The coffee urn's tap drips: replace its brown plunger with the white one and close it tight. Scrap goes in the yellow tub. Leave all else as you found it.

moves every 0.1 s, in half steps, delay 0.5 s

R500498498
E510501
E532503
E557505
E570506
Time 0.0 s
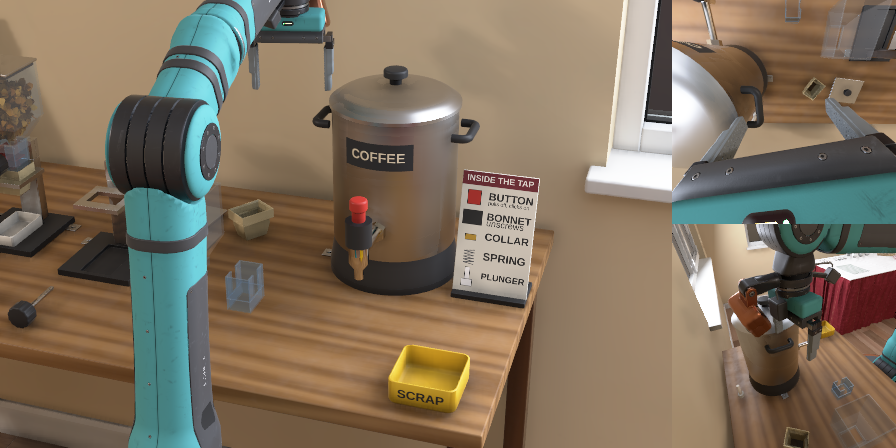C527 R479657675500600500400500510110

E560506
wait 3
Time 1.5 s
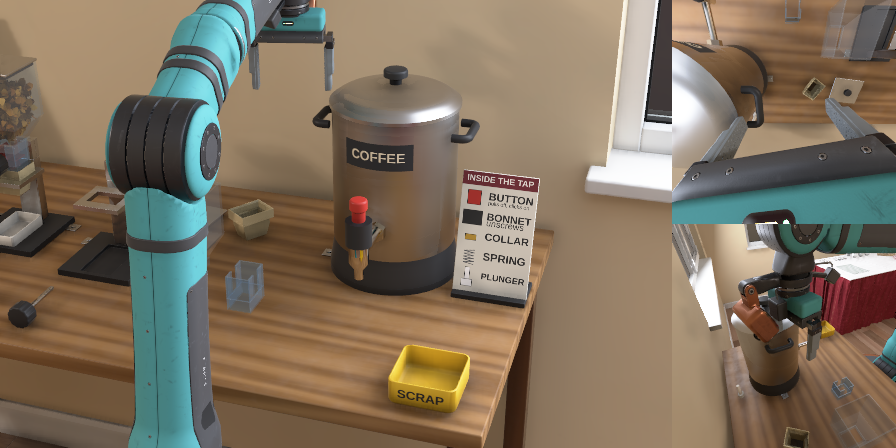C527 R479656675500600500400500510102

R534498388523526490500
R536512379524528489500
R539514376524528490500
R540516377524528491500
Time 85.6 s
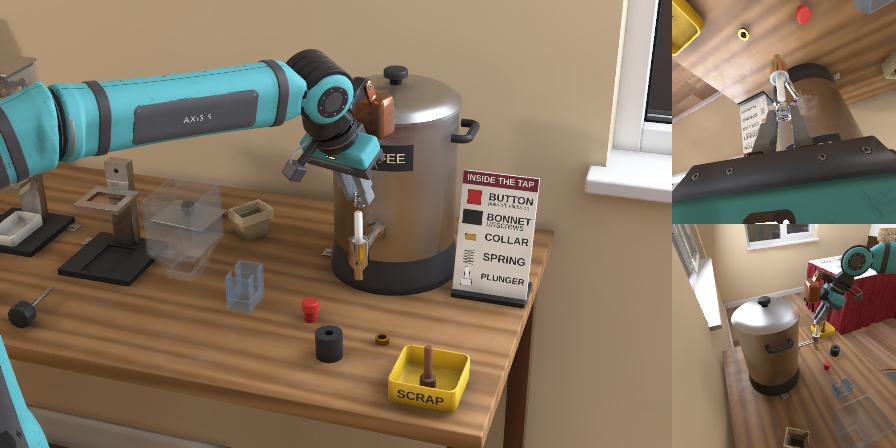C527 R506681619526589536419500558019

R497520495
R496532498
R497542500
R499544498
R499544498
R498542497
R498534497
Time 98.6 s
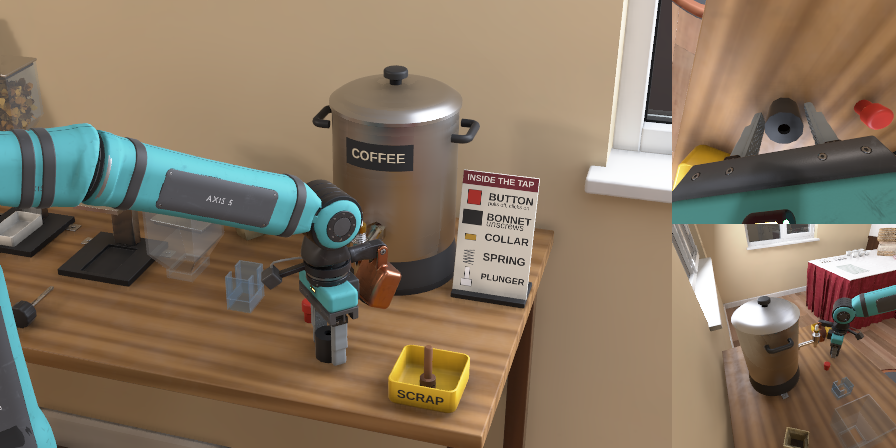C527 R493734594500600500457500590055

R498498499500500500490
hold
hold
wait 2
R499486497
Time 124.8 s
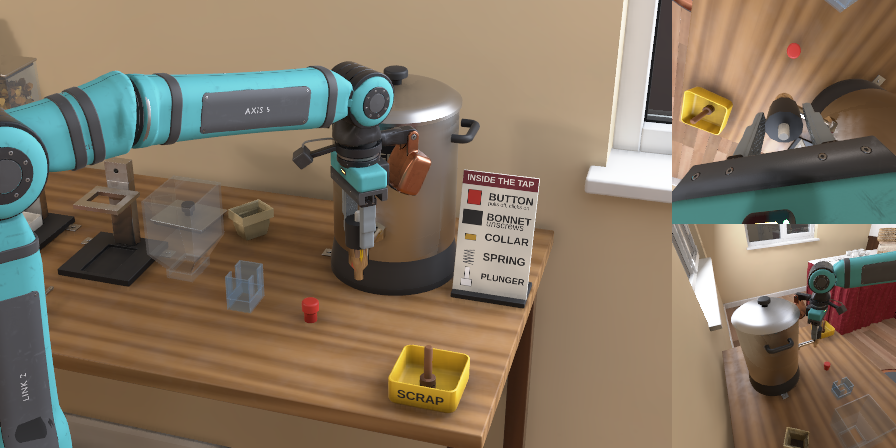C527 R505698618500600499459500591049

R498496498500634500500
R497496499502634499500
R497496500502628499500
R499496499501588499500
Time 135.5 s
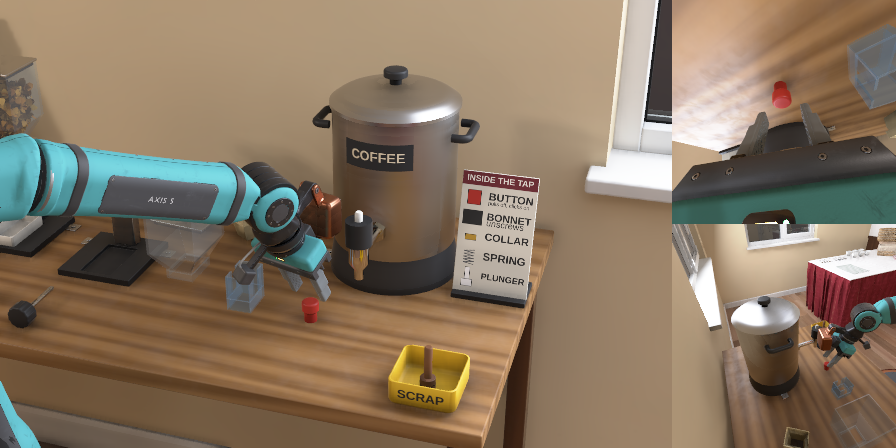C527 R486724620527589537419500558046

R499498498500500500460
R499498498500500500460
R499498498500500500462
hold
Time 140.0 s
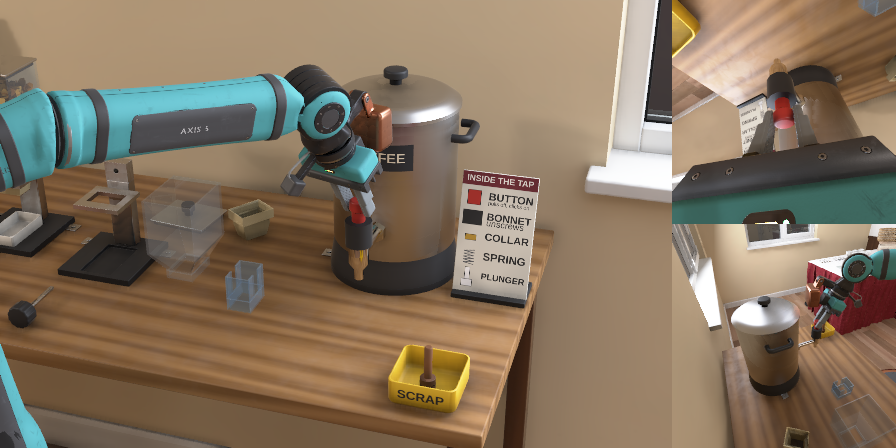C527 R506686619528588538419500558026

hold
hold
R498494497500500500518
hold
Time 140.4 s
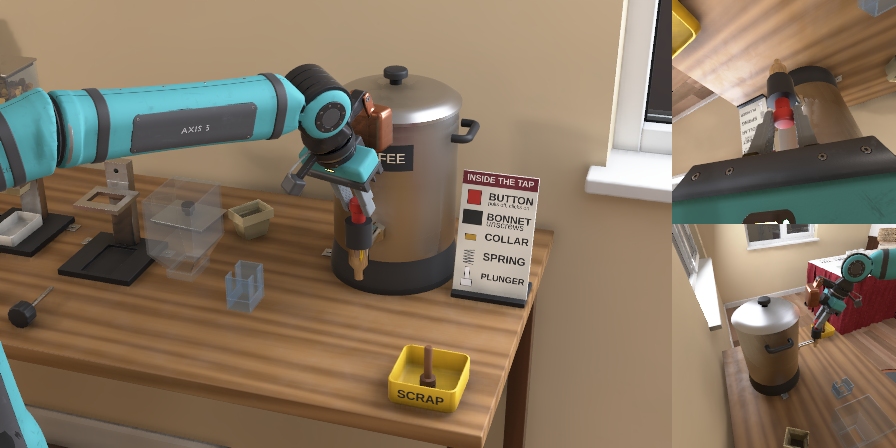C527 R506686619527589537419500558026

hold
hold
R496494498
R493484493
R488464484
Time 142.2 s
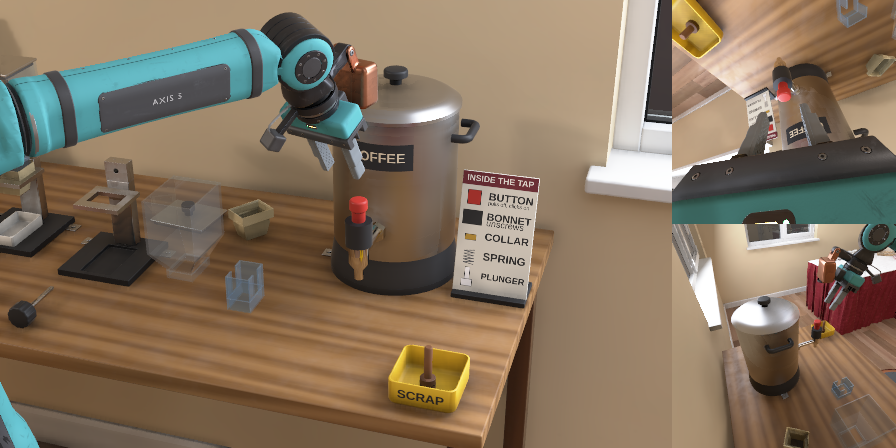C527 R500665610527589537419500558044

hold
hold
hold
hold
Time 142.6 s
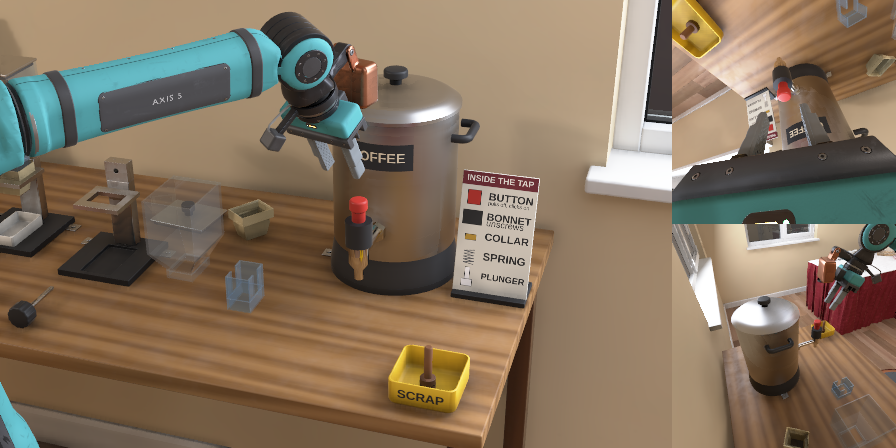C527 R500665610527589537419500558044

hold
hold
hold
hold
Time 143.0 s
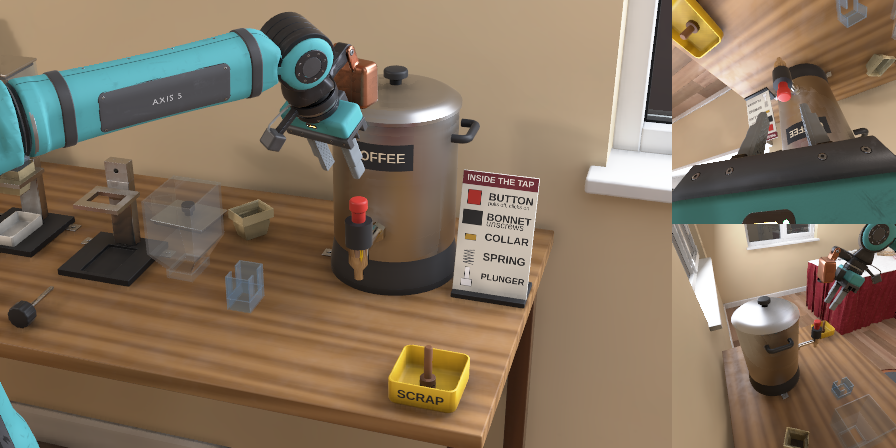C527 R500665610527589537419500558044

done
